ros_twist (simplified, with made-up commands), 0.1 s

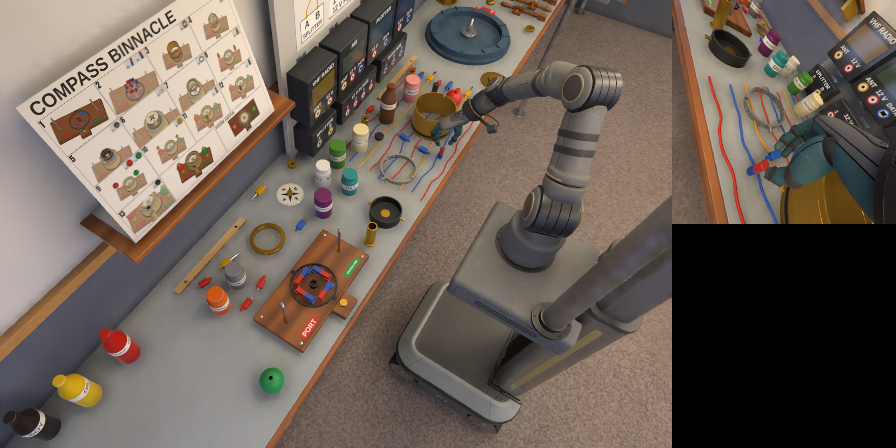R 390 -222 73, 0 0 -100, 86 51 0, 24, tips 13 21 105, 20 57 106, 5 58 105. Base. Camera 165 735 1069, 28 -45 -85, -83 -55 1

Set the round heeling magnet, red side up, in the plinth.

twist: {linear: {x: -0.009, y: -0.001, z: -0.078}, angular: {x: 0.00, y: 0.00, z: 0.00}}
gripper: {position: 0.026}
thumb: {thumb_x: 0.000, thumb_y: 0.000, thumb_z: 0.000}
index: {index_x: 0.000, index_y: 0.000, index_z: 0.000}
middle: {middle_x: 0.000, middle_y: 0.000, middle_z: 0.000}
cmd_vel: {linear: {x: 0.000, y: 0.000}, angular: {z: 0.00}}
